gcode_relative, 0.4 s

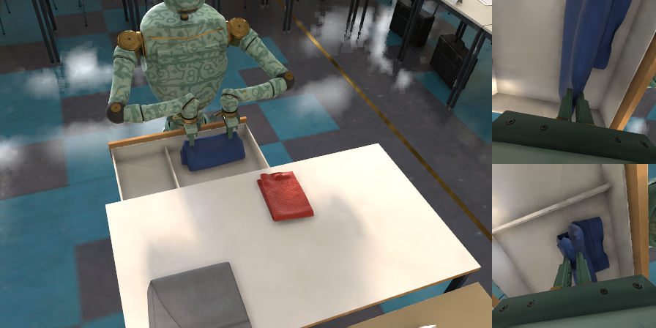R 370 -58 813, 1 1 -100, -100 9 -1, 10. L 369 121 810, 0 0 -100, -100 1 0, 8. Base. Camera 1849 -353 2150, -67 25 -70, 32 95 4

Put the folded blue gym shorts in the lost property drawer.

T1 G91 G1 X34.4 Y0.4 Z-27.0 A-0.3 B-1.1 C-1.6 S6.8
T2 G91 G1 X34.2 Y-0.7 Z-26.7 A0.3 B-1.0 C0.1 S5.0
